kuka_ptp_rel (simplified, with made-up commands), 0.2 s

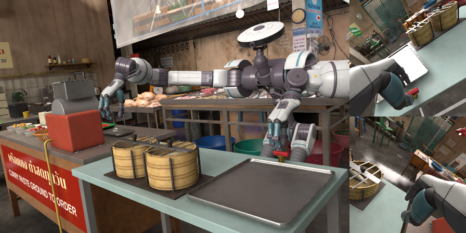R joints 138 58 -90 89 77 -68 33, 881 -381 214, 0 0 -100, 100 0 0, 34, tips 21 31 153, 30 85 154, 6 85 154. L joints 112 77 -76 137 56 -74 63, 609 287 73, 1 -1 -100, -100 1 -1, 34, tips 21 -31 153, 30 -85 154, 6 -85 155. Torso joints 291. Base. Camera 1598 749 379, -69 -71 -15, -70 71 -11

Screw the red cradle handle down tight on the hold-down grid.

R: GRIP(34.1)
L: PTP_REL {A1 -1.47, A2 0.00, A3 -0.59, A4 0.06, A5 -1.95, A6 0.81, A7 0.90}
L: GRIP(33.8)
